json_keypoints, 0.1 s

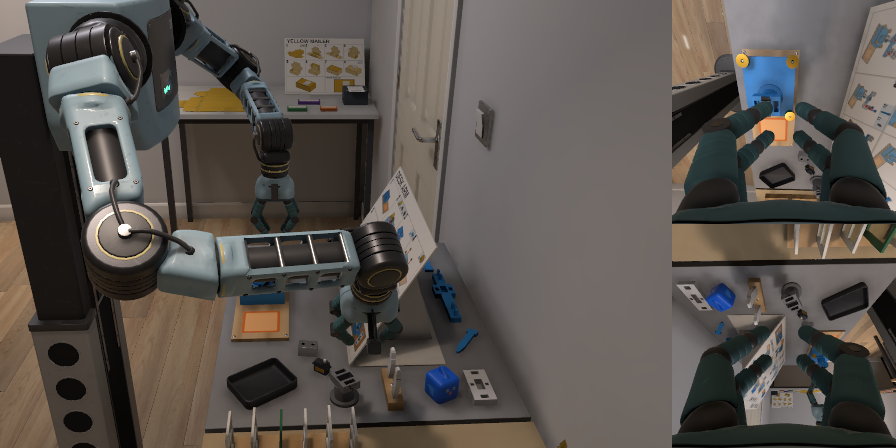R 434 -287 1008, 1 51 -86, -100 1 0, 29, tips 19 -22 131, 19 23 131, -19 22 131, -19 -22 131. L 285 149 970, -2 0 -100, 100 1 -2, 22, tips 18 19 131, 19 -19 131, -19 -19 131, -19 19 131. Base. Camera 326 -1085 1572, 7 90 -43, 100 -7 2
{"right": {"points": [433.5, -347.8, 1112.0, 458.7, -287.2, 1008.6, 409.9, -287.0, 1008.4], "thumb": [18.6, -22.3, 130.9], "index": [18.6, 22.7, 131.3], "middle": [-18.6, 22.3, 131.4], "ring": [-18.6, -22.3, 131.4]}, "left": {"points": [287.1, 148.6, 1089.9, 306.3, 149.1, 969.5, 263.8, 148.7, 970.2], "thumb": [18.3, 19.3, 130.9], "index": [18.6, -19.4, 131.1], "middle": [-18.6, -18.7, 131.0], "ring": [-18.6, 18.7, 131.3]}, "base": [0.0, 0.0, 0.000]}

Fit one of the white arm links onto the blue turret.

{"right": {"points": [440.2, -342.8, 1110.9, 464.8, -282.8, 1007.0, 415.7, -282.6, 1007.1], "thumb": [18.6, -22.4, 131.2], "index": [18.6, 22.3, 131.5], "middle": [-18.6, 22.3, 131.5], "ring": [-18.6, -22.4, 131.5]}, "left": {"points": [293.6, 153.5, 1087.3, 311.9, 153.4, 966.8, 269.4, 153.0, 967.9], "thumb": [18.3, 19.4, 130.9], "index": [18.6, -19.4, 130.9], "middle": [-18.6, -18.5, 131.2], "ring": [-18.6, 19.0, 131.4]}, "base": [35.8, 31.0, 0.002]}
